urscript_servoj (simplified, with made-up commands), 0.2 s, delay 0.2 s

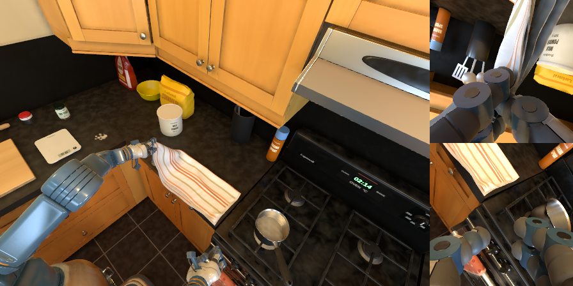R joints 62 27 50 141 -3 -26 0, 465 -202 1076, 77 28 -57, 61 -59 53, 24, tips 0 -24 116, 15 23 118, -15 23 118. L joints -35 58 -75 118 -31 -63 -20, 608 298 1140, 95 -3 -30, -9 92 -37, 0, tips 0 -1 112, 24 4 113, -23 -1 115. Torso joints 270. Camera 296 -293 1870, 53 41 -74, 67 -74 8
right: servoj([1.0810, 0.4745, 0.8769, 2.4648, -0.0556, -0.4556, -0.0014])
right: rq_move(202)
right: set_thumb([0.000, -0.024, 0.116])
right: set_index([0.015, 0.023, 0.118])
right: set_middle([-0.015, 0.023, 0.118])
left: servoj([-0.6188, 1.0095, -1.3088, 2.0589, -0.5342, -1.1055, -0.3426])
left: rq_move(255)
left: set_thumb([0.000, -0.001, 0.112])
left: set_index([0.024, 0.004, 0.113])
left: set_middle([-0.023, -0.001, 0.115])
set_torso([0.270])

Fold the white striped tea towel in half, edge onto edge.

right: set_index([0.014, 0.023, 0.117])
left: servoj([-0.7649, 1.0767, -1.3563, 2.1220, -0.3974, -1.1545, -0.5391])
left: set_thumb([0.000, -0.014, 0.101])
left: set_index([0.015, 0.010, 0.108])
left: set_middle([-0.016, 0.011, 0.108])
